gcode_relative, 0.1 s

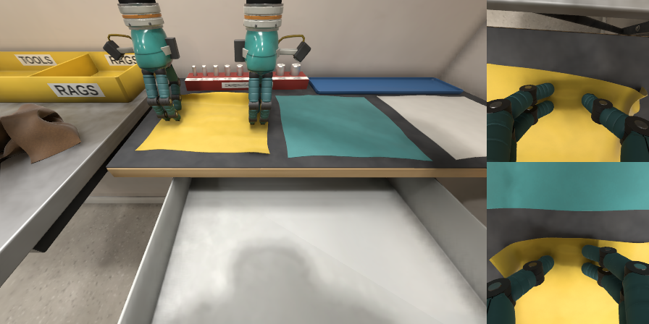R 524 -31 857, -1 -1 -100, -100 0 1, 32, tips 0 -25 145, 12 24 146, -12 23 147. L 538 161 857, -2 -2 -100, 100 1 -2, 31, tips 0 25 145, 12 -24 146, -12 -24 147. Base. Head 0 46. Camera 189 0 1043, 69 0 -72, 0 -100 0

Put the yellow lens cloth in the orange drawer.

T1 G91 G1 X0.0 Y0.0 Z-1.5 A0.0 B0.0 C0.0 S31.3
T2 G91 G1 X0.0 Y0.0 Z-0.6 A0.0 B0.0 C0.0 S31.3
